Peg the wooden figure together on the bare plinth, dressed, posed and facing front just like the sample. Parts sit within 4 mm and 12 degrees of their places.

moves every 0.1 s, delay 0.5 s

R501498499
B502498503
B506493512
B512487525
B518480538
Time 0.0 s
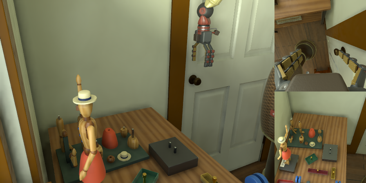C521 R587576557501600500470501595132e646429518

B524474549
B529469559
R501499500 B533465567
B537461574
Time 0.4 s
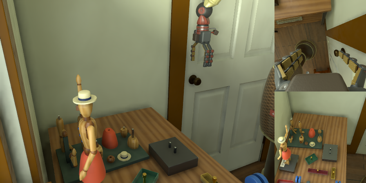C521 R584576555500600500468500595132e644429518

B539459578
B540458581
B540459581
B540460578
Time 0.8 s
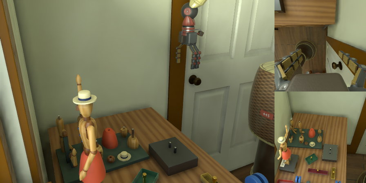C521 R562576545501600500454501589132e628429517

B538462574
B534465568
B529469559
B524474549
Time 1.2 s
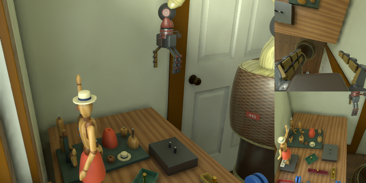C521 R532576523501600500436501577132e604429511

B518479538
B512486526
B506493513
hold
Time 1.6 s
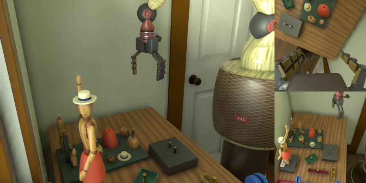C521 R509576497501600500421501562132e582429500

hold
hold
hold
hold
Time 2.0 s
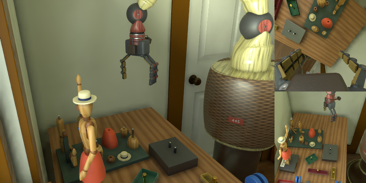C521 R500576483501600500415501553132e571428492

hold
hold
hold
R496493497500498500460
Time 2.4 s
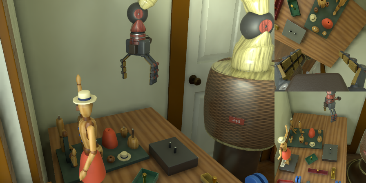C521 R501576483501600500415500553132e570428492

R487489492500495500460
R478490487500490500460
R473496483500486500500
R469500481500483500460
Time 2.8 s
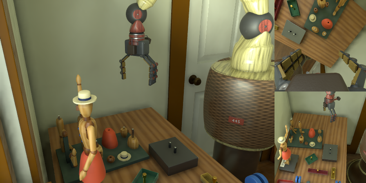C521 R500576483501600500415501553132e570429491

R467501481499482501460
R468503481499482501460
R469504482499483501460
R469506482500482501460
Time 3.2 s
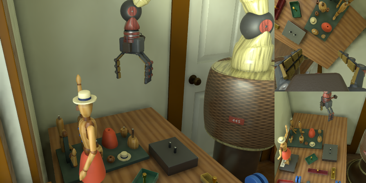C521 R494573479501600500410501544125e568430490

R469507481500482501461
R469508480499482501500
R469508481499482501500
R470509482499482501500
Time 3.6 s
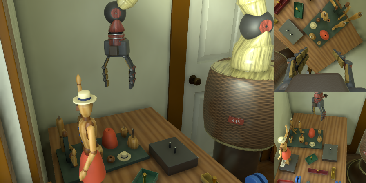C521 R479575471502600500402502520089e558436486

R470509482500483502500
R471511483500483502500
R473512483499483501500
R476512486499486501500
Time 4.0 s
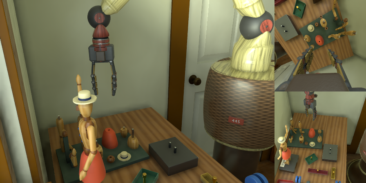C521 R465579463502600500400502494053e548445482

R481511489499489501500
R487510492500493501500
R493509495500496501500
R498506498
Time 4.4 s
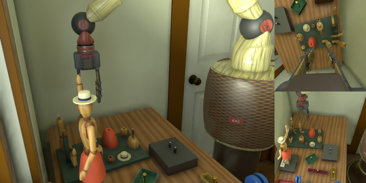C521 R452584456501600500405501469046e539456478

hold
hold
hold
R501498500
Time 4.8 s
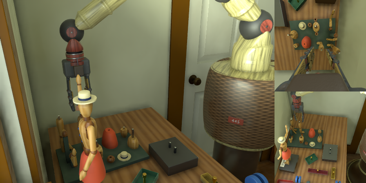C521 R444589452501600500410501456046e533466475

R501498500
R501504500
R501514501
R501525502
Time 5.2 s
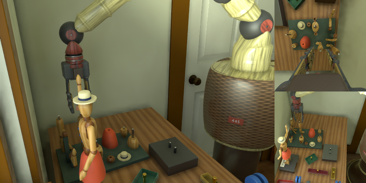C521 R443591452501600500411500455046e532468475

R500530501
R501528500500500500492
R502520500
R502511501
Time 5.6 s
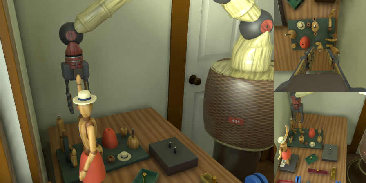C521 R443592452501600500411500455046e532468475

hold
hold
hold
R501498500500500500479
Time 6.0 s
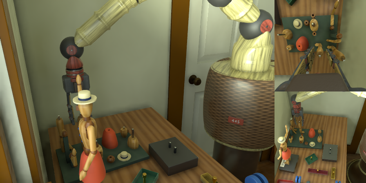C521 R443604452501600500411501455046e528476474

hold
hold
hold
hold
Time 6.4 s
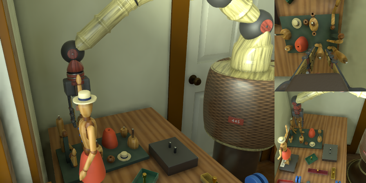C521 R443606452501600500411501455038e528478474

hold
R502492500
R502481500
R508469499
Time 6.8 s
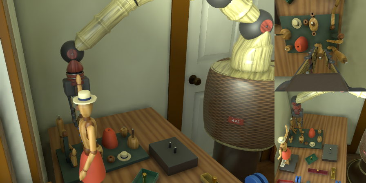C521 R443607452501600500411501455026e527478474

R520461497
R534462495
R543467493500501500500
R549476492
